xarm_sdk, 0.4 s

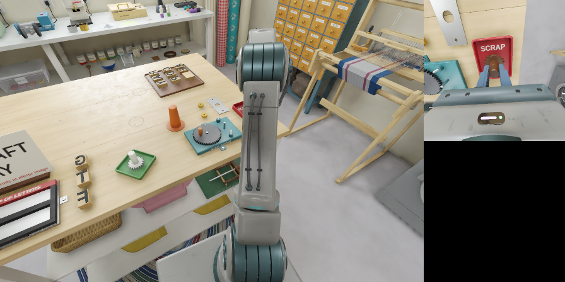R 578 -309 80, 0 0 -100, 10 -99 0, 21. Base. Head -23 47. Camera -18 119 568, 63 -26 -73, -38 -92 0
arm.set_servo_cartesian([578.4, -309.4, 80.0, -179.9, 0.2, 6.0])
arm.set_gripper_position(161)
base.move(0.0, 0.0, 0.0)
head.move(-22.6, 47.3)

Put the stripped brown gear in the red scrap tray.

arm.set_servo_cartesian([576.5, -309.4, 70.1, -180.0, 0.2, 5.9])
arm.set_gripper_position(1)
head.move(-22.5, 47.2)
